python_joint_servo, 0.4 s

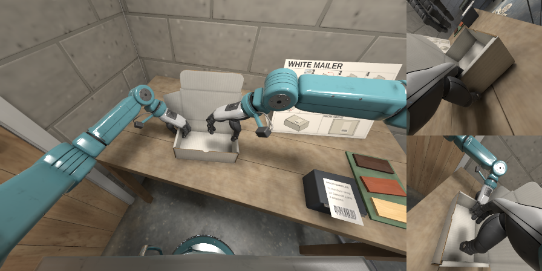R joints 97 42 -94 115 77 -50 13, 464 -65 143, 1 0 -100, 46 89 0, 60, tips 15 10 124, 21 84 125, 4 84 125. L joints 60 20 -45 67 78 -78 -69, 559 105 24, 9 -1 -100, 9 100 0, 5, tips 16 -44 122, 21 -64 125, 5 -64 124. Torso joints 273. Base. Head 0 52. Camera 157 0 521, 62 0 -78, 0 -100 0
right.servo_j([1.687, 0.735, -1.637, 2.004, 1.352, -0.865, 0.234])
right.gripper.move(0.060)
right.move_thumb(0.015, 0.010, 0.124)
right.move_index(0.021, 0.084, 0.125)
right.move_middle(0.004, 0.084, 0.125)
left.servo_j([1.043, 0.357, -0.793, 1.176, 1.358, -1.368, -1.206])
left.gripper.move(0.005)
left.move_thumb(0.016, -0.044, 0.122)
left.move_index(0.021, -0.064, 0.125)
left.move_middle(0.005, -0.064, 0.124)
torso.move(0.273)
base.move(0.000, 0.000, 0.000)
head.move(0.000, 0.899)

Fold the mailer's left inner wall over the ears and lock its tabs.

right.servo_j([1.678, 1.083, -1.612, 2.244, 1.249, -0.916, 0.427])
right.gripper.move(0.063)
right.move_thumb(0.015, 0.008, 0.124)
right.move_index(0.021, 0.085, 0.125)
right.move_middle(0.004, 0.085, 0.125)
left.servo_j([1.095, 0.381, -0.772, 1.270, 1.375, -1.444, -1.105])
left.move_thumb(0.016, -0.044, 0.121)
left.move_index(0.021, -0.065, 0.124)
left.move_middle(0.005, -0.065, 0.124)
head.move(0.002, 0.898)
